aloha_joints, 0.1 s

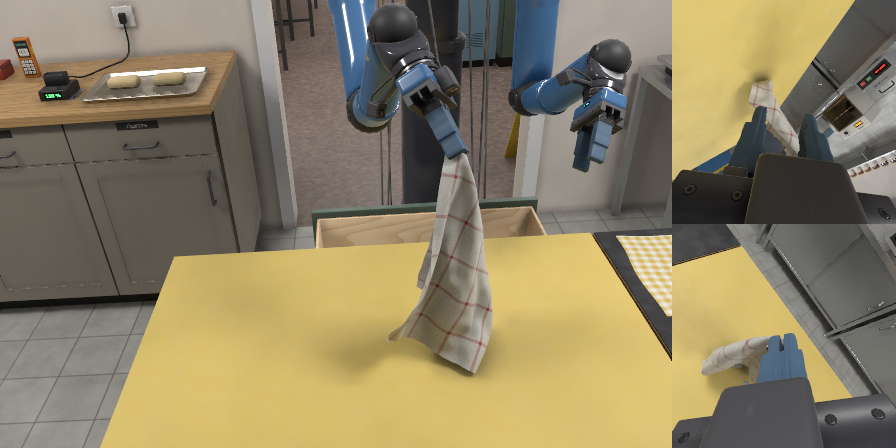R joints -9 35 106 13 -88 -57, 704 -71 1157, 73 34 -59, 68 -45 58, 2. L joints 14 -6 134 32 -81 92, 513 204 1025, 75 -35 -56, 65 27 71, 34. Torso joints 681. Base. Camera 1492 -210 1547, -84 -4 -54, -1 100 -7
[0.243, -0.097, 2.344, 0.553, -1.416, 1.597, 0.37, -0.150, 0.605, 1.854, 0.226, -1.545, -0.986, 0.03, 0.681, 0.000, 0.000, 0.000]

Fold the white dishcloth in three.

[0.243, -0.097, 2.344, 0.552, -1.416, 1.598, 0.37, -0.148, 0.605, 1.949, 0.241, -1.600, -1.093, 0.05, 0.681, 0.000, 0.000, 0.000]
